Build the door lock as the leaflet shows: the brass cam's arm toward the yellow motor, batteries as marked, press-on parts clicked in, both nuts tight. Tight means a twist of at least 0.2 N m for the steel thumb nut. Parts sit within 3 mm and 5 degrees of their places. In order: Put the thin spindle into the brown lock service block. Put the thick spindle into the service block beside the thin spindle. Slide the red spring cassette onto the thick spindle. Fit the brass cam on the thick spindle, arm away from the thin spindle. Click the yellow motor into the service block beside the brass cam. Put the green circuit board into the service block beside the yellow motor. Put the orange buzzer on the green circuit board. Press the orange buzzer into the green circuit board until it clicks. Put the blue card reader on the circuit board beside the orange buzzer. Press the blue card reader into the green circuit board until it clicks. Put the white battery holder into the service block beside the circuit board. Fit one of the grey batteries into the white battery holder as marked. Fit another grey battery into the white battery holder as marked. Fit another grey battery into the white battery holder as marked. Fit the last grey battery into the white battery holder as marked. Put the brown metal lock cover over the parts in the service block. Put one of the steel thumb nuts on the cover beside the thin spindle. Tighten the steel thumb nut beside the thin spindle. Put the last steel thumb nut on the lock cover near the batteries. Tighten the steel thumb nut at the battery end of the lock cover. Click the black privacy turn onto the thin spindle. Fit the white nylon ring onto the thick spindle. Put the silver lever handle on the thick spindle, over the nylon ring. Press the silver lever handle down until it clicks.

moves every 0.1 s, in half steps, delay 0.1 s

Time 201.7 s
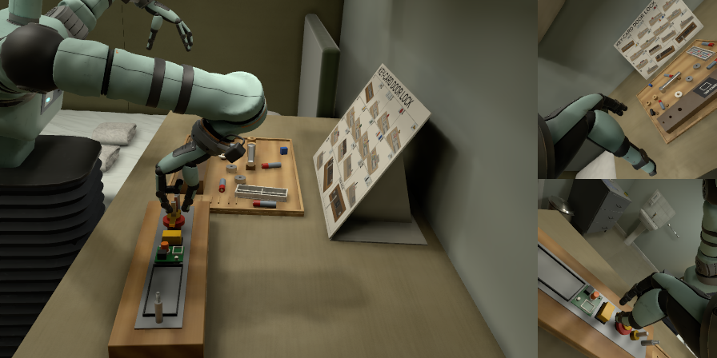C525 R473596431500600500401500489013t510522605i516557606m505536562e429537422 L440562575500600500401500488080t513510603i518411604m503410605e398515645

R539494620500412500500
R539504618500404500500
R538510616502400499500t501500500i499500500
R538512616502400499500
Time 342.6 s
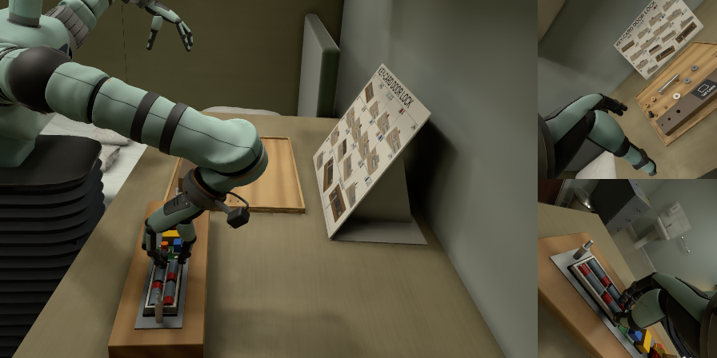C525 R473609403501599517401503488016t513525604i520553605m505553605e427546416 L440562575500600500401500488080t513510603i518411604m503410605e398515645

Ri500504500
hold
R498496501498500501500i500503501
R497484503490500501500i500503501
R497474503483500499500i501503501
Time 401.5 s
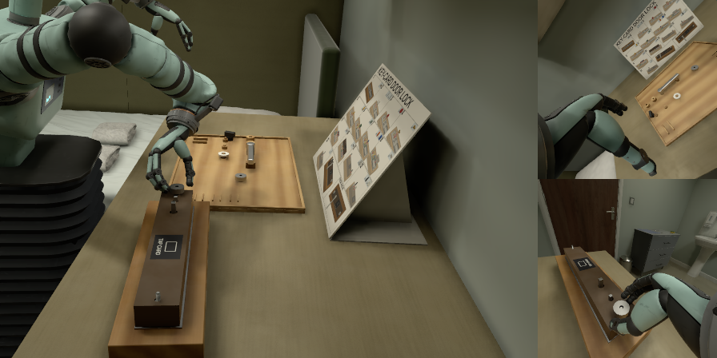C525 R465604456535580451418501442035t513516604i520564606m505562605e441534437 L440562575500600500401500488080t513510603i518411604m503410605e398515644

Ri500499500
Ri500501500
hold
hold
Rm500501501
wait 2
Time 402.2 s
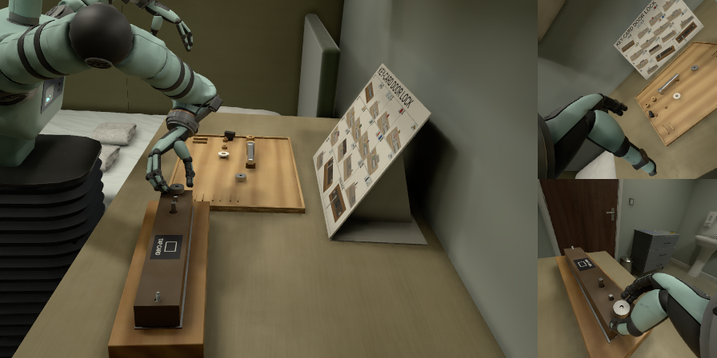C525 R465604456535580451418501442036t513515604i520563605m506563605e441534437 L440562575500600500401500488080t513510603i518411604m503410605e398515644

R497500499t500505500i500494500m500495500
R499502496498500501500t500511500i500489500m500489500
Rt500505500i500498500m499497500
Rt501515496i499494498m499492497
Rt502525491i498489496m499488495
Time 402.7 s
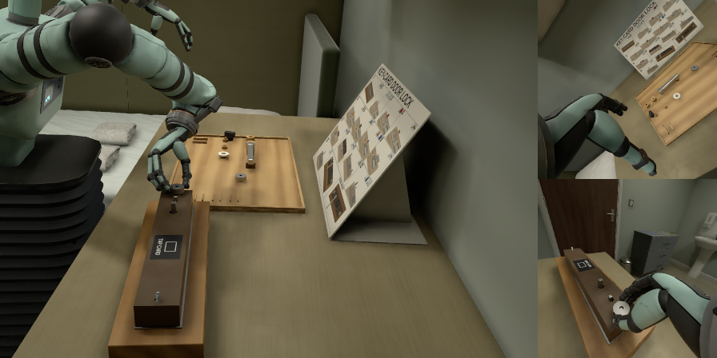C525 R465604455535580450418500442022t513523604i520557605m506557605e441534437 L440562575500600500401500488080t513510603i518411604m503410605e398515644

Rt503530486i498485494m499484493
Rt503529487i498485495
Rt504529487i498484495m498484494
hold
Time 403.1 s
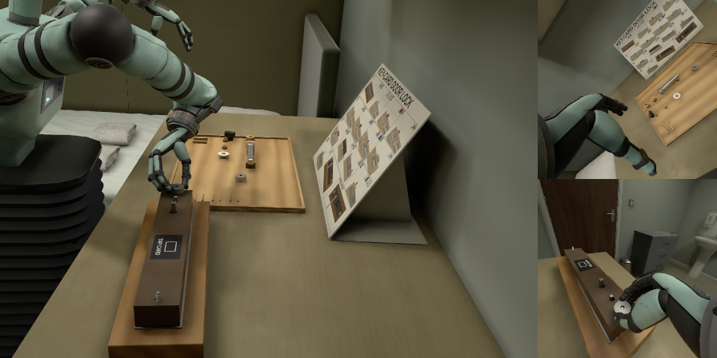C525 R465604455535580450418500442018t513525604i520556604m506556604e441534437 L440562575500600500401500488080t513510603i518411604m503410605e398515644

Ri498485495
R496500501502502499500t504529486i498488496m500484493
R498502501502516499500t504530486i498492497m500483493
R500502500500530500500
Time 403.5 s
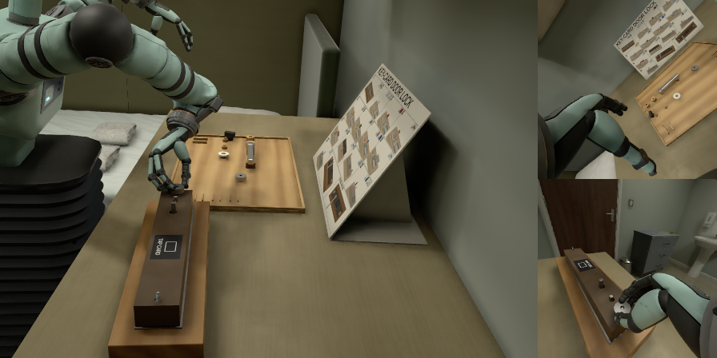C525 R466604455532580449416500446016t512525604i520551603m505556605e442534437 L440562575500600500401500488080t513510603i518411604m503410605e398515644

R501500502500536500500
R501502502502538499500
R500502500501538497500
R500502500501538497500
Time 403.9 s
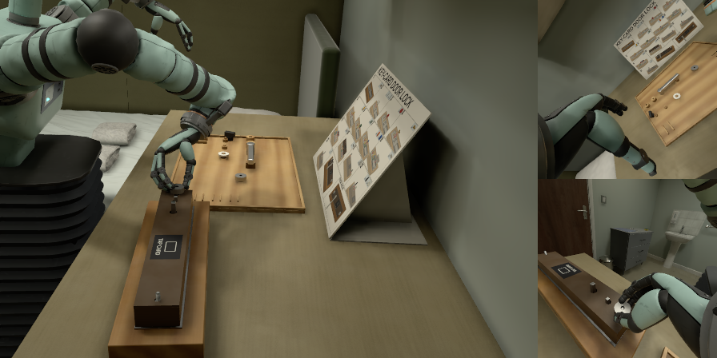C525 R466604455517579442404499472016t512525604i520551603m504556604e443537438 L440562575500600500401500488080t513510603i518411604m503410605e398515644

R501502502502538499500
R502502499502538499500
R502502499499538498500e505510503
R501502502499536498500m501484493
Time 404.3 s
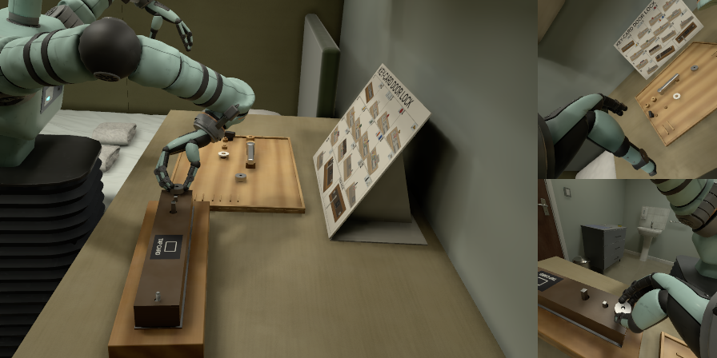C525 R466604455499580439400499500016t511525604i520551603m504557605e444539438 L440562575500600500401500488080t513510603i518411604m503410605e398515644

R501502502501522497500m501482492
hold
hold
hold
hold
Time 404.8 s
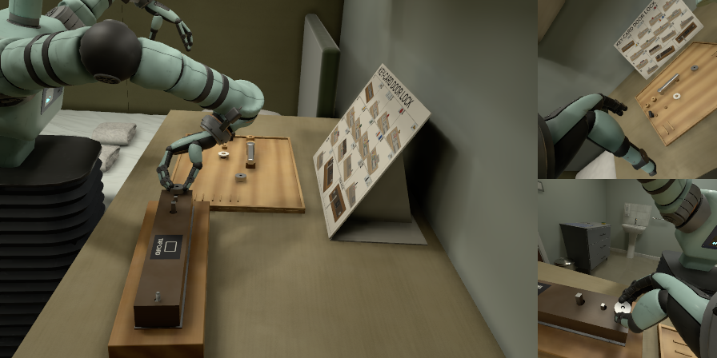C525 R466604455494580440400500510016t511526603i521551603m507557605e444540438 L440562575500600500401500488080t513510603i518411604m503410605e398515644

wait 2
R498500501500516500500
R500500500500532500500
R502500499500538500500t507529486
R502500499501538497500
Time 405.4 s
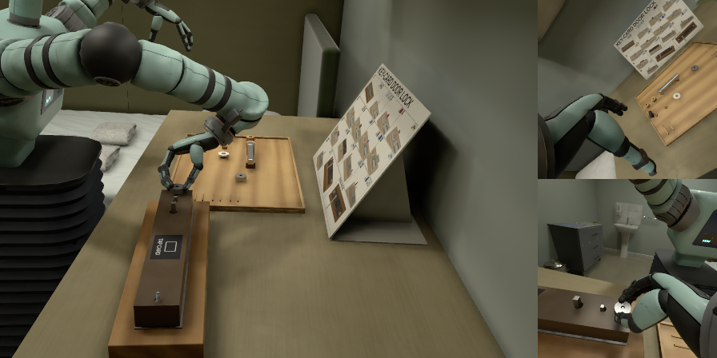C525 R466604455484579441403499525016t511526603i521551603m507557605e444542437 L440562575500600500401500488080t513510603i518411604m503410605e398515644

R500500500501538497500
R499500498499538498500
R502500499500538500500
R502500499500536500500t508528486m497480490
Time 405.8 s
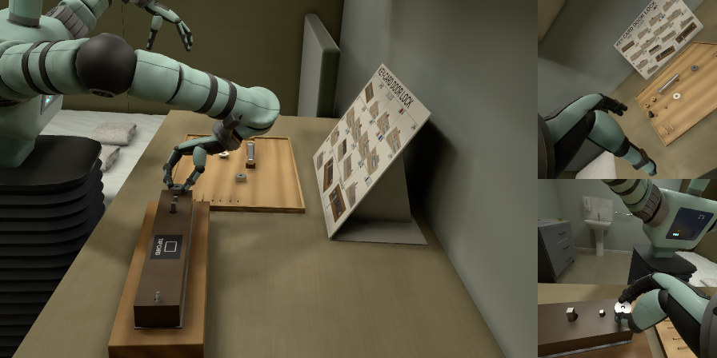C525 R466604455469579448414500551016t511526603i521551604m507558605e443546433 L440562575500600500401500488080t513510603i518411604m503410605e398515644

R500500500499522498500
hold
hold
hold
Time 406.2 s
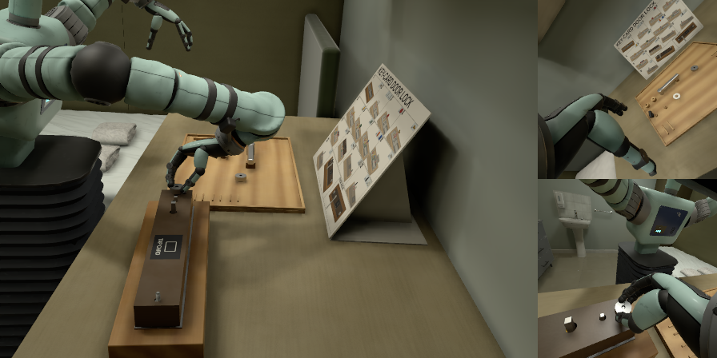C525 R466604455463580452421500561015t511527603i521551604m505558605e442547432 L440562575500600500401500488080t513510603i518411604m503410605e398515644

hold
Rt509527487i497491497
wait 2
R498500501499516498500
R500500500499528498500
R499500498500532500500
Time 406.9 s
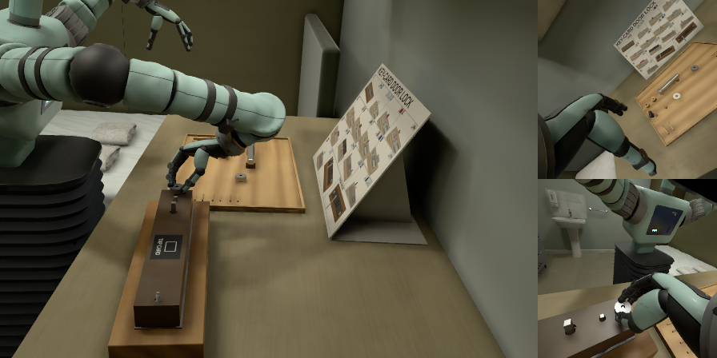C525 R467604454458579456427500569015t510527603i521551604m505558605e441548430 L440562575500600500401500488080t513510603i518411604m503410605e398515644

R499500498499532498500t510527487i496490496
R500500500499532498500
R500500500499530498500
R500500500499520498500
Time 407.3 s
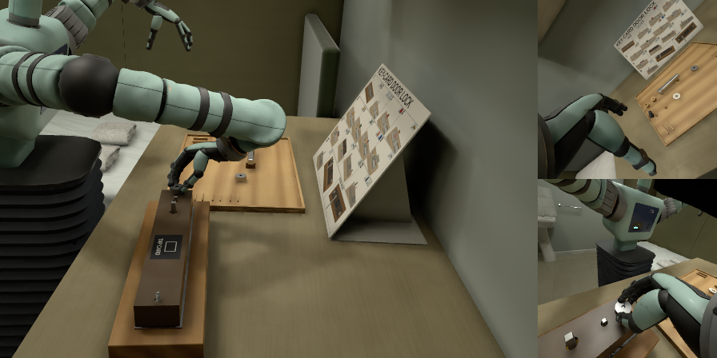C525 R466604454450580466444500583015t510527603i521551604m505558605e438551426 L440562574500600500401500488080t513510603i518411604m503410605e398515644

Rt512527487m499479490
hold
hold
hold
R501502504
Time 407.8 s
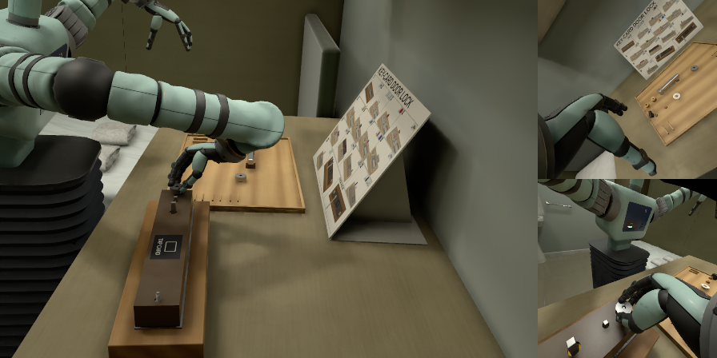C525 R466603454449580468446499584015t510527603i520551604m503558604e438552426 L440562574500600500401500488080t513510603i518411604m503410605e398515644

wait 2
R501500502t507515495i498495498m501489496
R500498500t499500500i500500499m500499500
Rt500499500i500501500m500501500
R498494501t500498500i500502500m500501500
R498478501t501498500i500502500m500501500
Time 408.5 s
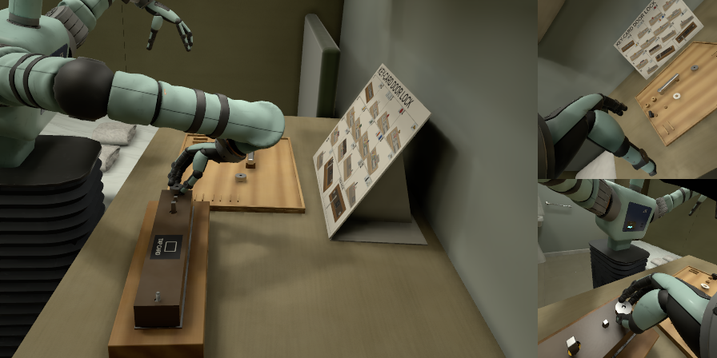C525 R466603454449580468447500585018t509526603i521552604m503560605e438551425 L440562575500600500401500488080t513510603i518411604m503410605e398515645

R498462501t501497500i500503500m500502500
R496462501t502492501i500508501m501507500
R496470501t502492501m502505500
R498482501t502494501i499506501m502502500
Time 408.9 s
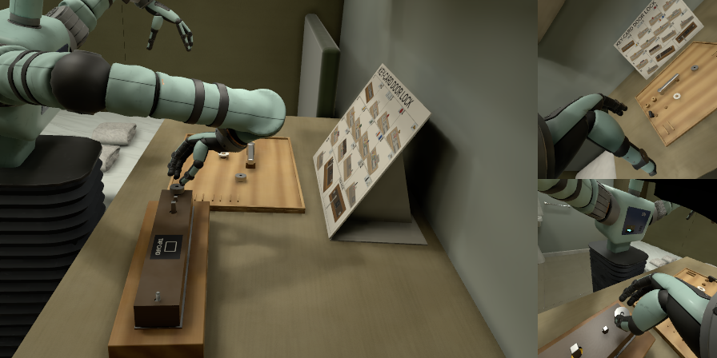C525 R466597454449580468447500585028t510521603i521558605m503565605e437548425 L440562575500600500401500488080t513510603i518411604m503410605e398515645

R498492501m501498500
Rm501497500
Rt501499500i500501500
hold
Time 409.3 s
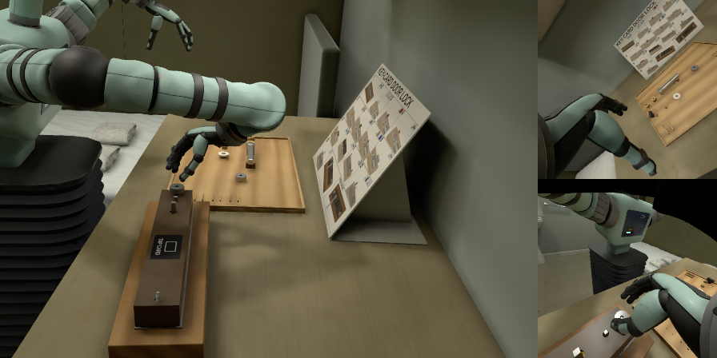C525 R467596454449580468447500585034t512516604i520562605m505564605e437547425 L440562575500600500401500488080t513510603i518411604m503410605e398515644

hold
hold
hold
R504484520t500498500i500502500m500502500
R514474542502498499500
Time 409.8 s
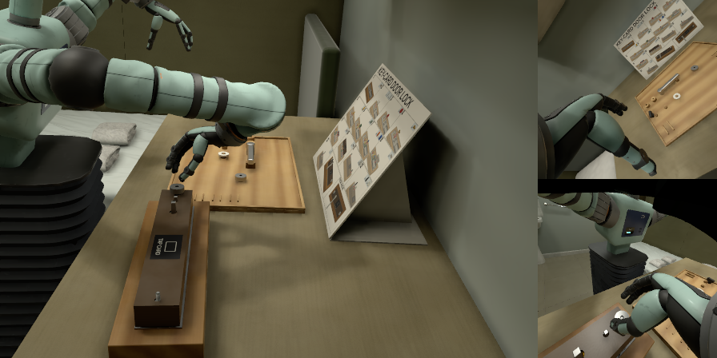C525 R467595455449580468447500585035t512516604i520563605m505563605e437547426 L440562575500600500401500488080t513510603i518411604m503410605e398515644

R525482563506498492500
R530500579511498484500
R534522590518496473500
R536540598524496465500
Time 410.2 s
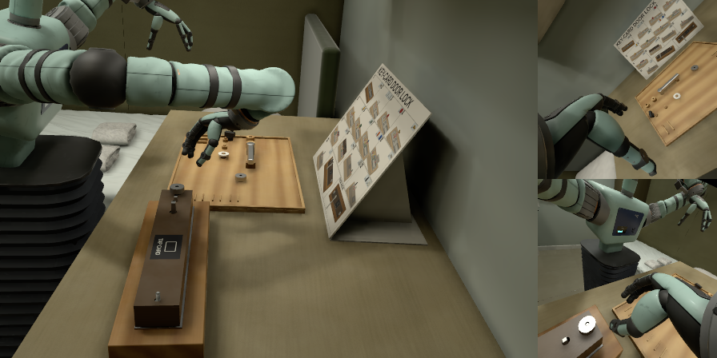C525 R475595472460588474445500584038t512514604i520565605m505565605e443551432 L440562575500600500401500488080t513510603i518411604m503410605e398515644

R538548601527496462500
R540550603527496462500
R540550601527496462500
R536548598525496462500
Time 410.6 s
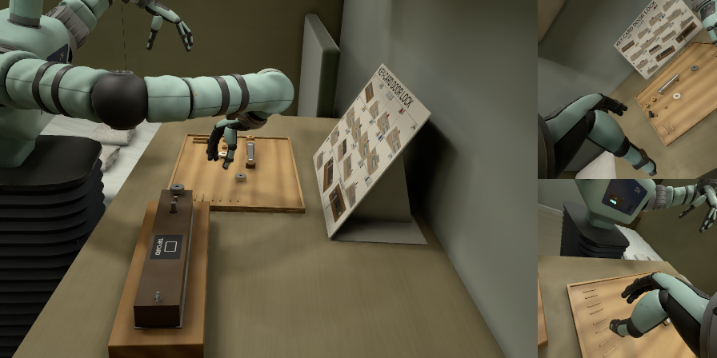C525 R485607495487599491442499581038t512514604i520565605m505565605e448561439 L440562575500600500401500488080t513510603i518411604m503410605e398515644

R532544584517498473500
R527540569510498486500
R520530548
R512518530
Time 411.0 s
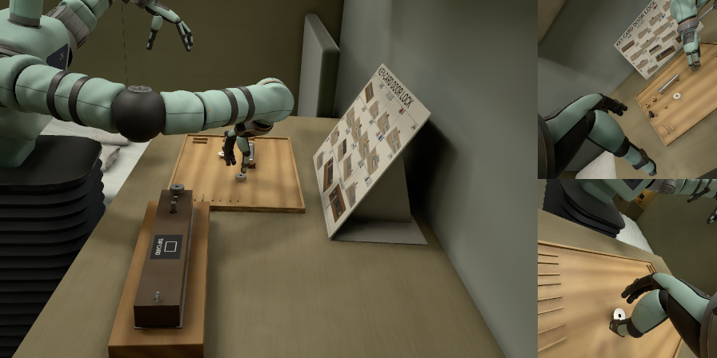C525 R491616510498600499440500580038t512514604i520565605m505565605e452568448 L440562575500600500401500488080t513510603i518411604m503410605e398515644

R504508513501500496500
hold
hold
hold
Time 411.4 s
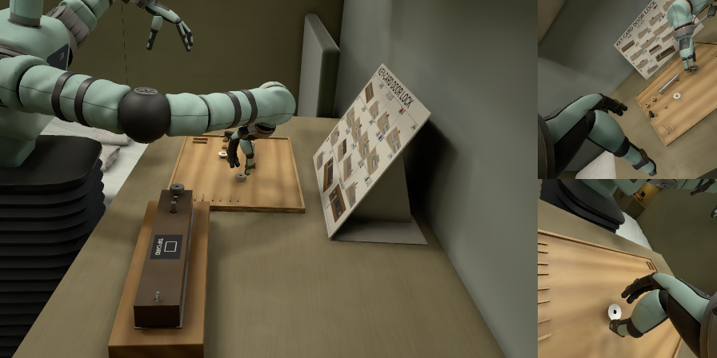C525 R492617512500600500440500580038t512514604i520565605m505565605e452568450 L440562575500600500401500488080t513510603i518411604m503410605e398515644

hold
hold
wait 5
R498510501501502502500
R498522501
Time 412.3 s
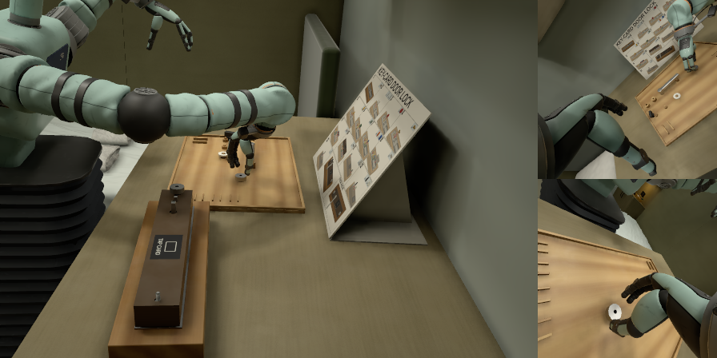C525 R492618512499600500441500581038t512514604i520565605m505565605e452569450 L440562575500600500401500488080t513510603i518411604m503410605e398515644

R497520499499502503500
R497514499
R498506501500500500500
R496500501
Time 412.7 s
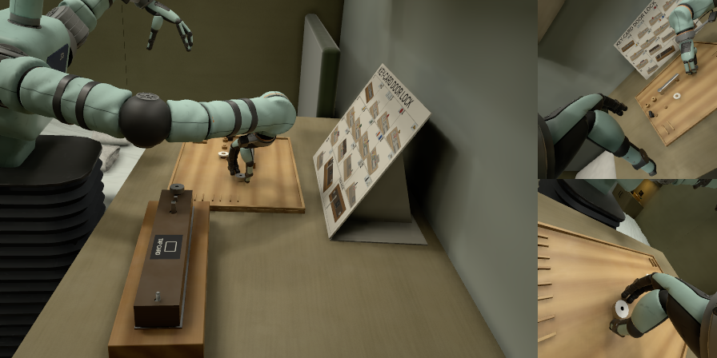C525 R493622512498600499442500581038t512514604i520565605m505565605e452571451 L440562575500600500401500488080t513510603i518411604m503410605e398515644

R496498499
hold
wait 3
Rt500505500i500495500m500495500
hold
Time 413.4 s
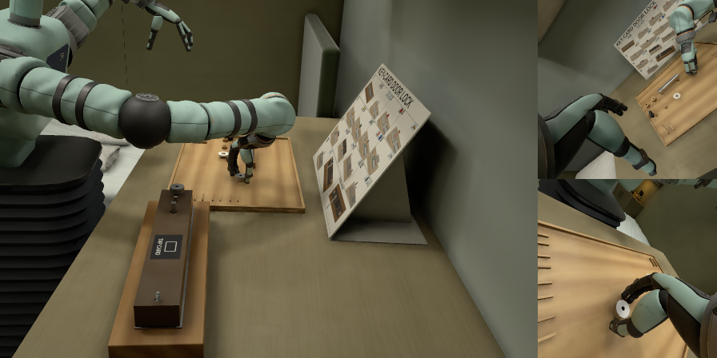C525 R492623512498600499441500581038t512514604i520565605m505565605e452571451 L440562575500600500401500488080t513510603i518411604m503410605e398515644

Ri500495500m500495500
Rt500503500i500495500m500495500
Rt500503500i500495500m500495500
Ri500495500m500495500
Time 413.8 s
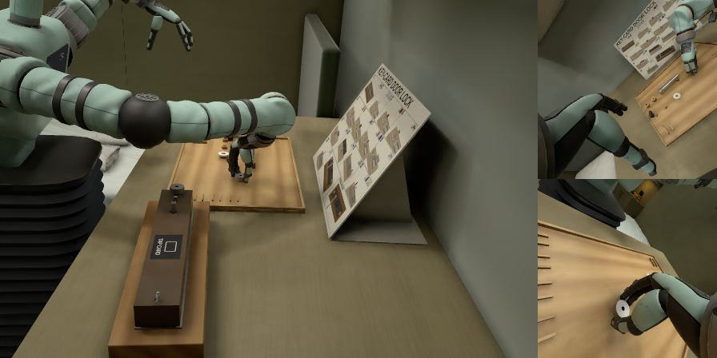C525 R492622512498600499441500581026t512519604i520558605m505558605e452571451 L440562575500600500401500488080t513510603i518411604m503410605e398515644

Rt500503500i500495500m500495500
Rt500499500i500494500m500498500
Rt500503499i500498499
Rt501512497i499496498m500496498
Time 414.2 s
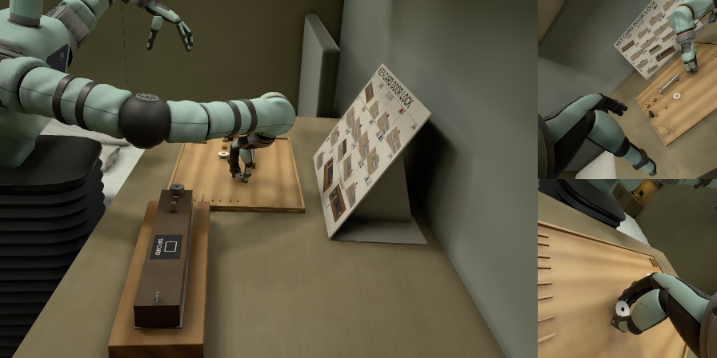C525 R492622512498600499441500581022t512519604i520553606m505554605e452571451 L440562575500600500401500488080t513510603i518411604m503410605e398515644

Rt502520495i498494497m500493497
Rt502520494i498491497m499491496
Ri499490497m499490496
Ri499490497
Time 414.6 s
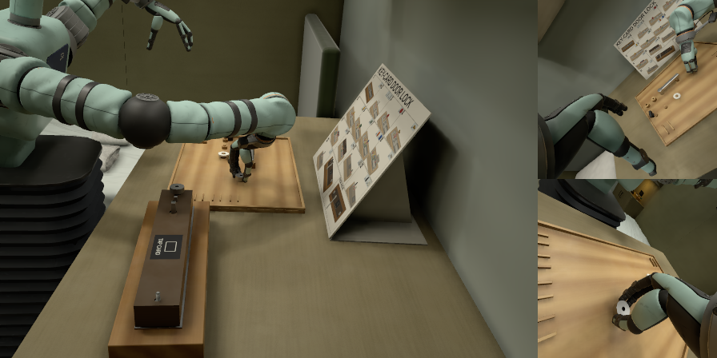C525 R492623512498600499441500581019t513522604i520553605m505554605e452571451 L440562575500600500401500488080t513510603i518411604m503410605e398515644

hold
hold
Rt503518495
hold
hold
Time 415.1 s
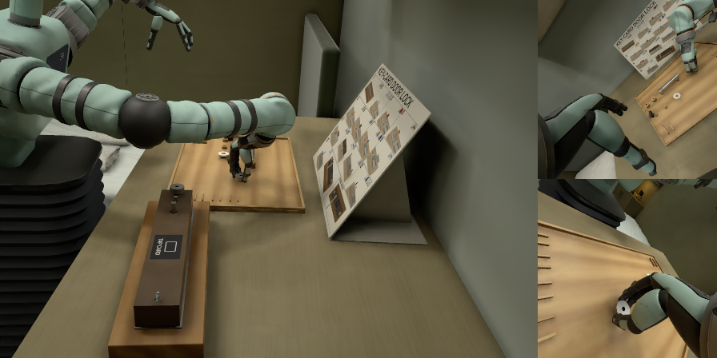C525 R492623512498600499441500581018t514522604i520553605m505554605e452571451 L440562575500600500401500488080t513510603i518411604m503410605e398515644

Rt501518494
hold
Rt499519494
hold
hold
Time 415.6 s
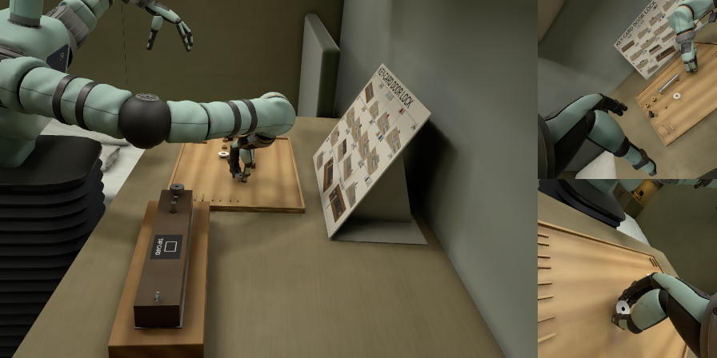C525 R492623512498600499441500581018t513522604i520553605m505553605e452571451 L440562575500600500401500488080t513510603i518411604m503410605e398515644

hold
R498482501
R498468501
R497464499
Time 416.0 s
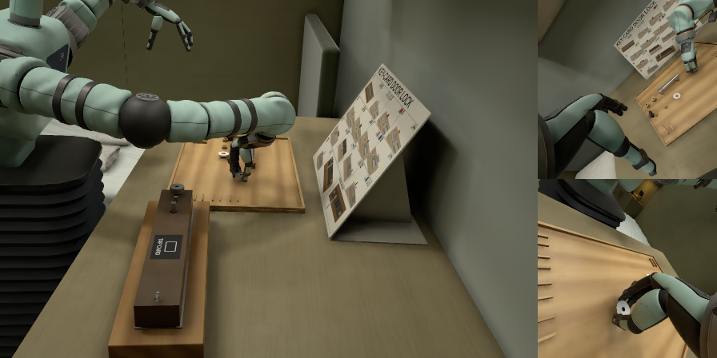C525 R493620512498600499441500581018t513522604i520552605m505554605e452569450 L440562575500600500401500488080t513510603i518411604m503410605e398515644

R497470499
R498480501
hold
hold
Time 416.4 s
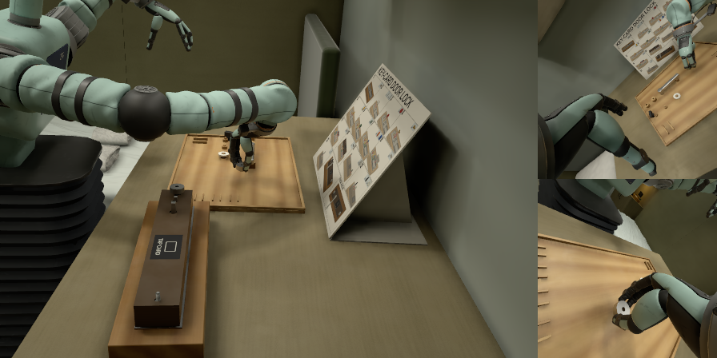C525 R493615512498600499441500581018t512522604i520552605m505554605e453567450 L440562575500600500401500488080t513510603i518411604m503410605e398515644

hold
R496496499
hold
hold
hold
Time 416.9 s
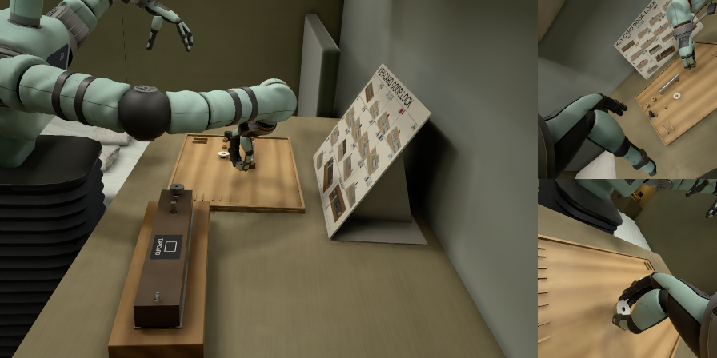C525 R492615512498600499441500581018t512522604i520552605m505554605e452567450 L440562575500600500401500488080t513510603i518411604m503410605e398515644

hold
R495492478500494500500
R491484454500484500500
R486476427500474500500
R482470401500462500500
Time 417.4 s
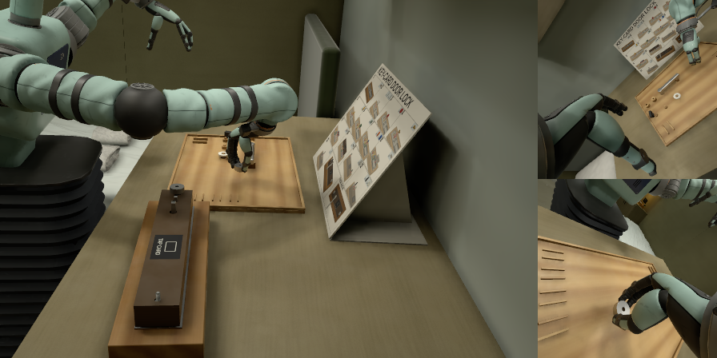C525 R491613502499600499433500574018t512522604i520552605m505554605e451564445 L440562575500600500401500488080t513510603i518411604m503410605e398515644

R481470386500448500500
R481474380500436500500
R481476380500428500500
R481476378498422501500
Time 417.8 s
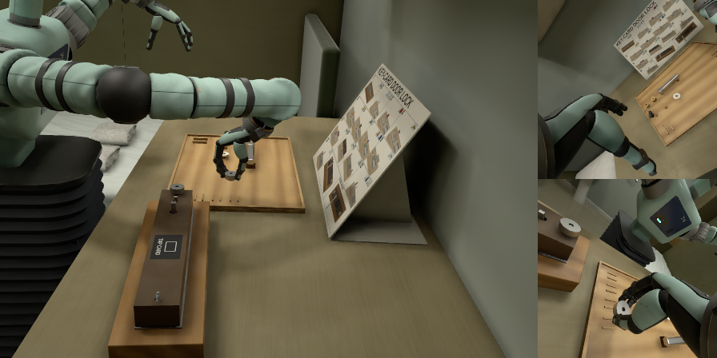C525 R487608477500600500407500536018t512522604i520552605m505554605e447554438 L440562575500600500401500488080t513510603i518411604m503410605e398515645

R479476379498420501500
R478478377498420501500
R480478376498420501500
R480476376498420501500
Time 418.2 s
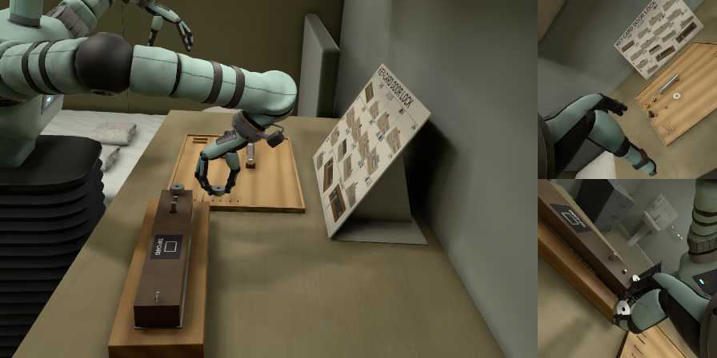C525 R484604449500600500403500477018t512522604i520552605m505554605e441541433 L440562575500600500401500488080t513510603i518411604m503410605e398515644

R481476378498422501500
R480478376498420501500
R480478376498420501500
R481478378500420500500
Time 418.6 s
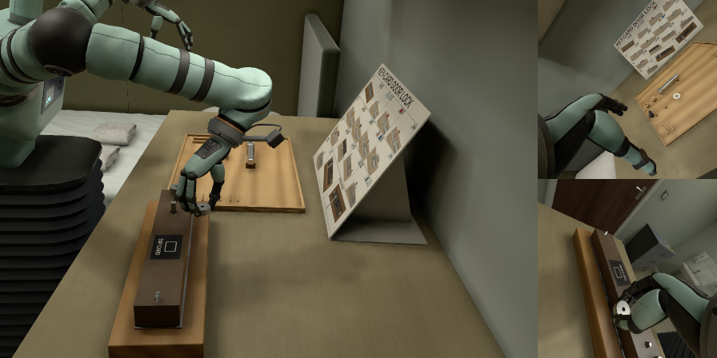C525 R480600422499600501433500426018t512522604i520552605m505554605e427533422 L440562575500600500401500488080t513510603i518411604m503410605e398515645

R481478378500422500500
R481480378497424499500
R480492382497432499500
R481504386497442499500
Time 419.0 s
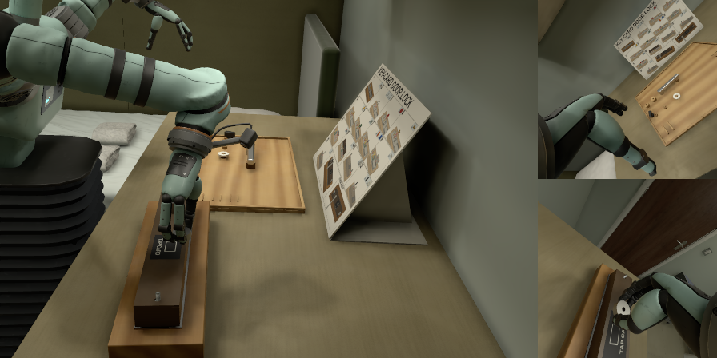C525 R476597396499600501482501402018t512522604i520552605m505554605e408536409 L440562575500600500401500488080t513510603i518411604m503410605e398515645

R484510402497458499500
R487512422497472499500
R491510448497480499500
R494504468499488498500
